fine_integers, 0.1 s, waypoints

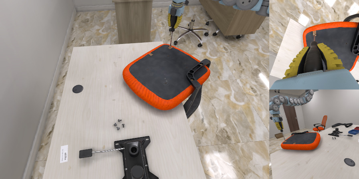R 797 -64 250, 0 0 -100, -89 -46 0, 18. Base. Camera -20 592 854, 57 -25 -78, -43 -90 -2
79743,-6368,25042,-26818,16305,1,1811,0,0,0

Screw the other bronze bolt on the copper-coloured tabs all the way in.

79931,-6258,25045,-26800,16433,-1,437,-4,24,4
